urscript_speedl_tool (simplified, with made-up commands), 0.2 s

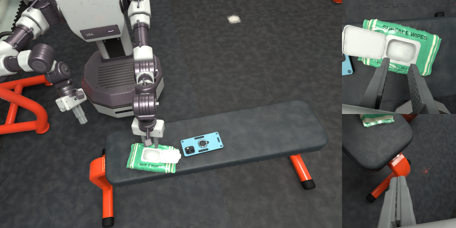R -409 791 459, 28 78 -57, -32 -48 -82, 0. L -133 820 366, -3 98 -21, -99 0 16, 33. Camera 1301, -6 85 53, 100 7 0

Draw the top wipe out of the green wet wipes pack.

right: speedl(in_tool([0.000, 0.000, 0.000, 0.00, 0.00, 0.00]), a=5)
right: rq_move(255)
left: speedl(in_tool([0.007, 0.010, 0.095, 0.03, -0.40, -0.04]), a=5)
left: rq_move(174)
